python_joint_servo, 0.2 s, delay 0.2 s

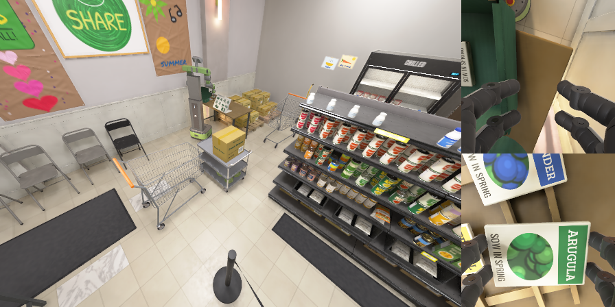R joints -14 25 29 27 30 -97 -9, 590 -66 62, 0 0 -100, 60 80 0, 99, tips 19 -57 147, 18 58 147, -18 58 148, -18 -57 147. L joints 10 -33 58 74 42 -122 -65, 397 252 98, 0 0 -100, 12 99 0, 37, tips 18 27 146, 18 -27 146, -18 -26 146, -18 27 146. Torso joints 812. Base. Camera -2824 -1781 1438, 72 25 -64, 36 -93 5
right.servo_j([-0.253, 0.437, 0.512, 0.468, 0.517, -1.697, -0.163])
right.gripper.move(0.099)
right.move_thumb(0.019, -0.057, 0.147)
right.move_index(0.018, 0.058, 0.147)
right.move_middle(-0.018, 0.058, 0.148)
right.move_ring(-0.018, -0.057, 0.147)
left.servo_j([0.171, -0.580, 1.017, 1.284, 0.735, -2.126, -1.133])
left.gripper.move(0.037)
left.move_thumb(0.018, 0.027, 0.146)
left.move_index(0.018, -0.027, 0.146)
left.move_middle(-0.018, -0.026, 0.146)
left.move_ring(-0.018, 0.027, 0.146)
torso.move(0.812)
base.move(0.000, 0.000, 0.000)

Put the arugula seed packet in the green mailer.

right.servo_j([-0.236, 0.379, 0.562, 0.498, 0.530, -1.728, -0.175])
right.gripper.move(0.084)
right.move_thumb(0.019, -0.050, 0.148)
right.move_index(0.018, 0.045, 0.148)
right.move_middle(-0.018, 0.046, 0.148)
right.move_ring(-0.018, -0.043, 0.148)
left.servo_j([0.171, -0.582, 1.017, 1.286, 0.735, -2.126, -1.133])
left.move_index(0.018, -0.026, 0.146)
left.move_ring(-0.018, 0.026, 0.147)
